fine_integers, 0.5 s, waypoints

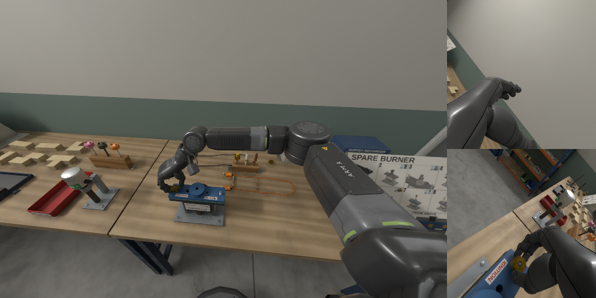R 454 63 972, 0 -1 -100, 6 100 -1, 21, tips 15 28 124, 24 64 125, 6 64 124, -10 41 57, -22 42 51. L 333 185 1447, 70 -70 -8, -70 -68 -19, 96, tips 15 12 123, 21 -106 124, 4 -106 125, -13 -107 122, -28 -104 102. Base. Head -15 38. Camera 84 -21 1428, 75 -20 -63, -26 -97 1
45433,6251,97191,1013,31383,-112,2055,1464,2844,12429,2415,6404,12492,611,6392,12428,-1021,4139,5667,-2170,4166,5128,33297,18488,144695,18173,-9696,18142,9600,1505,1196,12309,2111,-10564,12424,399,-10617,12530,-1255,-10691,12154,-2815,-10436,10223,0,0,0,-2624,6620

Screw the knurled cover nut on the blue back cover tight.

45392,6322,97213,12638,28730,-4,529,1751,4353,11926,2293,5710,12332,596,5827,12223,-1006,4312,5577,-2142,4202,5074,33316,18505,144716,18175,-9699,18152,9600,1502,1195,12310,2112,-10563,12425,399,-10616,12531,-1257,-10692,12153,-2816,-10435,10223,-1,-8,-4,-2620,6619
